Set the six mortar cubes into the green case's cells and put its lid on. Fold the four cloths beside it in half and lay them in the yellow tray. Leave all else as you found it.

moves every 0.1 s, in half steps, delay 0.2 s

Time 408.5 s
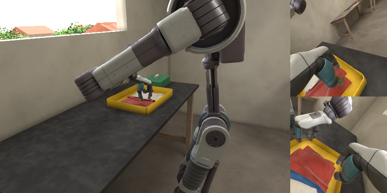C520 R459604610500600500449500414029t521534653i530583654m506583654e579530634 L495618565503600502417504445020t521471654i523416655m509446593e445558444

Lt500499500i500499500m500500501
L500500500i499496501m500500501
hold
hold
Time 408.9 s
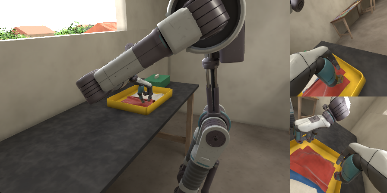C520 R459604610499600500449500414029t521534653i530583654m506583654e579530634 L495621565503600502417503445010t522464652i524422654m509446591e445559444

L500504500
L500510500
L500512500
L498512500
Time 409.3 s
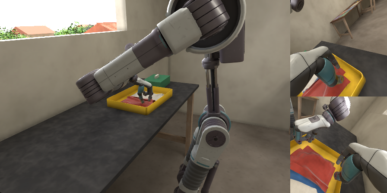C520 R459604610500600500449500414029t521534653i530583654m506583654e579530634 L495622565503600502417503445016t521467653i523417655m509446593e446559444

L498510500500500498500
L500512500
L500512500
L500512500502500500500
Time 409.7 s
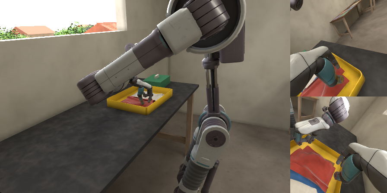C520 R459604610499600500449500414029t521534653i530583654m506583654e579530634 L495624565503600502417504445016t521467653i523417655m509446593e446561444

L500510500
L500512498
L500512500
L500512500500500498500
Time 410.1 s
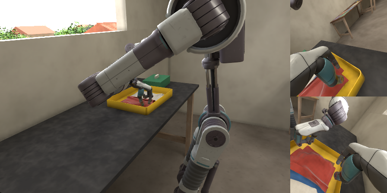C520 R459604610499600500449500414029t521534653i530583654m506583654e579530634 L495627565504600503417505445016t521467653i523417655m509446593e447562443

L498510500
L498512500
L500512500
L500512498
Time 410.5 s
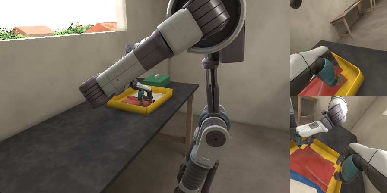C520 R459604610499600500449500414029t521534653i530583654m506583654e579530634 L495629565505600503417505445016t521467653i523417655m509446593e448564443

L500510500
L500512500
L500512500
L500510498500500498500
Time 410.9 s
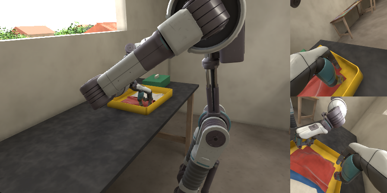C520 R459604610499600500449500414029t521534653i530583654m506583654e579530634 L494632565505600503417505445016t521467653i523417655m509446593e449565443

hold
L500502500
hold
hold
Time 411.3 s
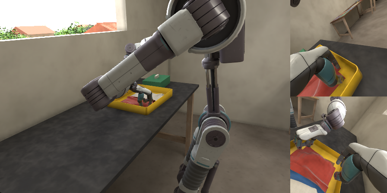C520 R459604610499600500449500414029t521534653i530583654m506583654e579530634 L495634565506600503417506445016t521467653i523417655m509446593e450566443

hold
hold
hold
L500498500
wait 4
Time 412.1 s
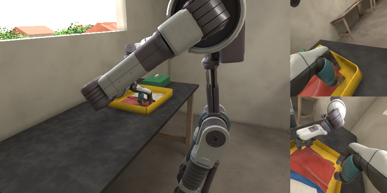C520 R459604610499600500449500414029t521534653i530583654m506583654e579530634 L495634565505600503417506445016t521467653i523417655m509446593e450566443

L500502500
L500504500
L502506500
hold
L500504500
hold
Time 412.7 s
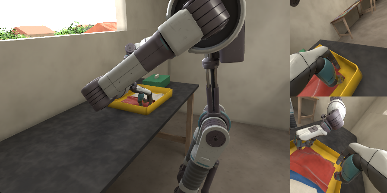C520 R459604610499600500449500414029t521534653i530583654m506583654e579530634 L495634565505600503417506445016t521467653i523417655m509446593e450566443

L500504500
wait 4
L500504500500500502500
L502504500496500507500
L504504501494500511500
L502504502495500507500
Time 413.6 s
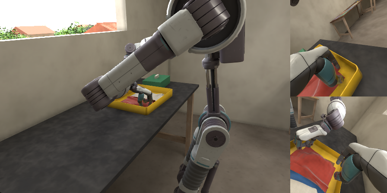C520 R459604610500600500449500414029t521534653i530583654m506583654e579530634 L495635565504600503417505445015t521467653i523417655m509446593e450566443

hold
L498506498i500499500
hold
hold
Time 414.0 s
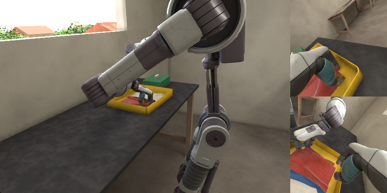C520 R459604610499600500449500414029t521534653i530583654m506583654e579530634 L495635565500600500417499445015t521467653i523418655m509446593e449564446

Li500499500
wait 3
Lt500498500i500501500
L496504497500500500500t500494499i500504499
L495506497t501487497i502511497m500500497
L493506496t502480494i503519495m500501496
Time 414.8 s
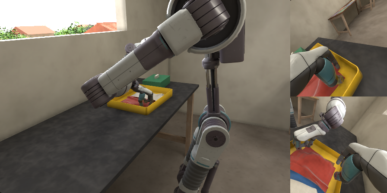C520 R459604610499600500449500414029t521534653i530583654m506583654e579530634 L495635565500600500417500444015t521467653i523417654m509446593e449564445

L495504497500500500500t502481494i503518495m500501496
L495502497t501486496i502513496m500500496
L496502497i501508498m500500496
L496504497t501491497i502509497m500500496
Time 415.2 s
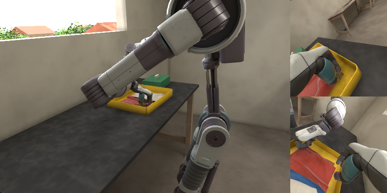C520 R459604610499600500449500414029t521534653i530583654m506583654e579530634 L494635564500600500417500445000t523452649i525431651m509446590e449565445

L498504498t501490497i502510497m500500496
L498504498t499511504i498490504m500499508
Lt499507503i498492503m500499508
Lt499503502i498494502m500499504
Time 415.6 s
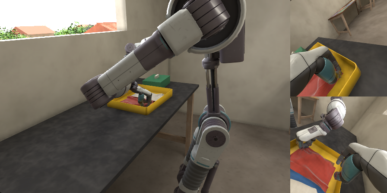C520 R459604610499600500449500414029t521534653i530583654m506583654e579530634 L493636564500600500417500445000t523448649i526434651m509446584e449565444

L500508500t500501501m500500496
Lt500502501i499496501m500500496
Lm500500497
Lt499503501m500500499
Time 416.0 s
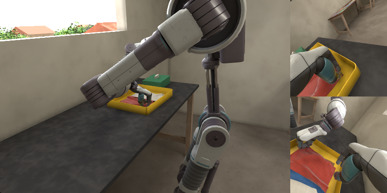C520 R459604610500600501449500414029t521534653i530583654m506583654e579530634 L493635564500600500417500445000t522452652i525430653m509445590e449565444

Li499496501m500500501
L500508500t499504501
L500504500m500500502
L500500500i499496501m500500502
L500496500t500503501
L500494500t500502501m500500502
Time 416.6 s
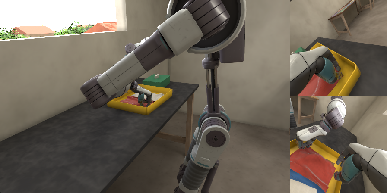C520 R459604610500600500449500414029t521534653i530583654m506583654e579530634 L493635564500600500417500445000t522454652i524428654m509445588e449565444

L500492500t500502501i500498501
L500490500t500504500i500498500m500500502
L500490500t500508500i499495500m500500502
L500490500t500504500i499499500
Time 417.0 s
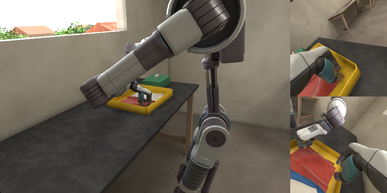C520 R459604610499600500449500414029t521534653i530583654m506583654e579530634 L493634564500600500417500445002t521457653i524424655m509446591e449564444

L500486500t500505500i499497500
L500480500i500498500
L500472500t500506500i499494500
L502466500t501502500i500498500
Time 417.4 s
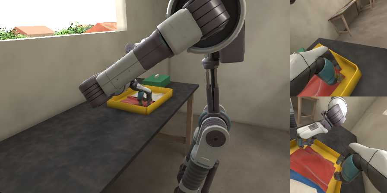C520 R459604610499600500449500414029t521534653i530583654m506583654e579530634 L493631564500600500417500445009t521463653i523421655m509446592e448563444

L502460500t500504500i499496500
L500456500t500502500i500498500
L498454500t500505500i499495500e485474501
L500460500t500505500i499495500
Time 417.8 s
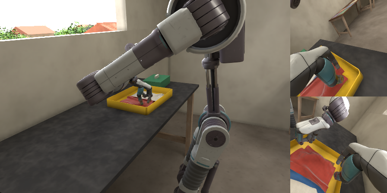C520 R459604610499600500449500414029t521534653i530583654m506583654e579530634 L493623564500600500417500445016t521467653i523417655m509445592e446560444

L500478500
hold
L500500500i500499500
Lt500501500
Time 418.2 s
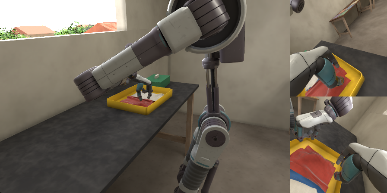C520 R459604610500600500449500414029t521534653i530583654m506583654e579530634 L493616564500600500417500445023t521472653i522411655m509445592e444556444

Lt501500500i500501500
L502506500500498500500i500501500
L502510500500496498500
L502512500500496498500
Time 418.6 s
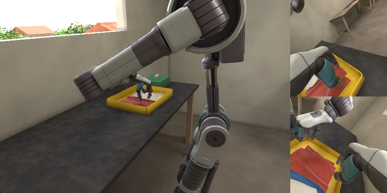C520 R459604610499600500449500414029t521534653i530583654m506583654e579530634 L493616564500600500417500445024t521473653i522411655m509445592e444556444

L502512502500496500500
L502512502500496500500
L502512502500496500500
L502512502500496500500
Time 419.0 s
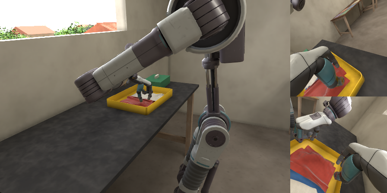C520 R459604610499600500449500414029t521534653i530583654m506583654e579530634 L494619564501600500419501442024t522473653i522412655m509445592e445558443

L502512502500496500500
L502512500500496500500
L502512500500496500500
L502512500500496500500
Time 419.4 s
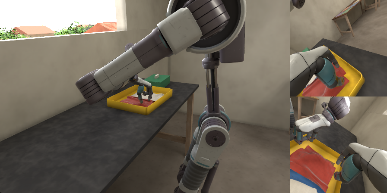C520 R459604610499600500449500414029t521534653i530583654m506583654e579530634 L494621565501600500420501439024t522473653i522412655m509445592e445559443

L502510502
L502510502500498500500
L502512502500496500500
L502512500
